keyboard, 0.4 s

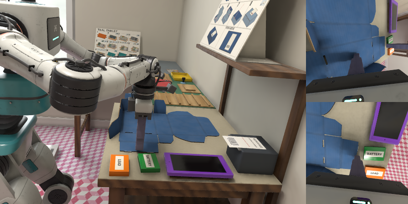R -7 398 732, 0 100 0, 7 0 -100, 0. L -13 408 987, 5 79 -61, 5 -61 -79, 0. Base. Camera 424, 3 32 95, 100 -9 0

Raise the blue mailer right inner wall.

L> a1 w10 B 0 0 -0.1
